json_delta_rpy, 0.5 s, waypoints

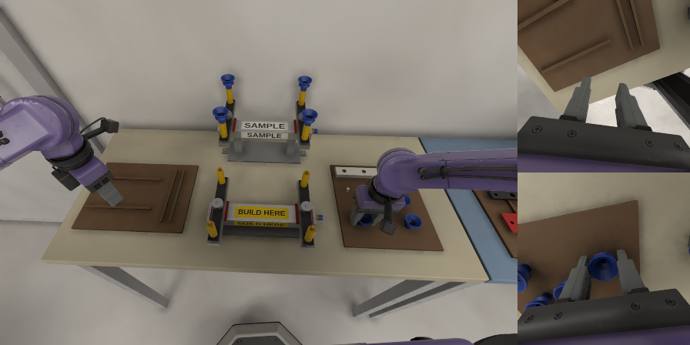R 402 -295 882, 0 0 -100, 10 100 0, 39. L 437 317 1002, 0 0 -100, -64 -77 0, 38. Base. Camera 124 -4 1464, 61 -3 -79, -5 -100 0

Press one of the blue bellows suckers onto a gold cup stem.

{"right": {"position": {"x": 1.9, "y": 6.6, "z": 53.3}, "rotation": {"roll": -0.1, "pitch": 0.0, "yaw": 0.0}, "grip": 0.30}, "left": {"position": {"x": 0.2, "y": 0.1, "z": -0.1}}}
